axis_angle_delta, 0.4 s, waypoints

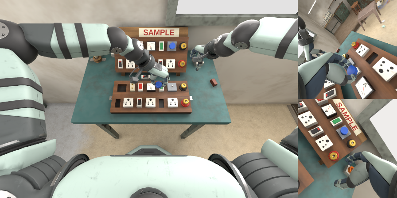R 544 -219 109, -1 0 -100, 99 13 -1, 60, tips 12 3 104, 20 76 105, 6 75 105, -8 33 56. L 435 -45 94, 0 0 -100, 1 100 0, 21, tips 12 -21 104, 21 -56 106, 5 -54 105, -8 -36 47. Base. Head 0 63. Camera 118 -1 570, 45 0 -89, 0 -100 0

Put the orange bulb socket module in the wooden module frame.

right position: 8.0 -5.8 -2.6; rotation: -0.15 -0.24 0.96 2.3; gripper: 6.0; thumb: 0.0 0.0 0.0; index: 0.0 0.0 0.0; middle: 0.0 0.0 0.0; ring: 0.0 0.0 -0.1
left position: 1.8 -6.9 -1.3; rotation: -0.53 -0.85 0.10 0.3; gripper: 0.6; thumb: 0.4 -2.7 -1.0; index: -0.3 1.5 -0.5; middle: 0.0 1.1 -0.5; ring: -0.1 -0.1 -0.1
base: 0.0 0.0 0.0
